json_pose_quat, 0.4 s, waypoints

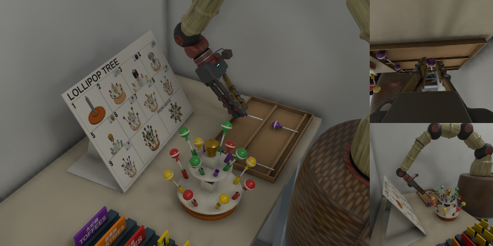R 514 -202 69, -65 -14 -74, 18 -98 3, 26. Base. Camera -51 712 788, 53 -61 -59, -76 -65 0
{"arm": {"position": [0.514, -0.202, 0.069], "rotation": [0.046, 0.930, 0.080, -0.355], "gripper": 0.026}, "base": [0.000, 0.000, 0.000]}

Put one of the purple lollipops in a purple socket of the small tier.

{"arm": {"position": [0.487, -0.159, 0.137], "rotation": [0.119, 0.893, -0.106, -0.421], "gripper": 0.020}}
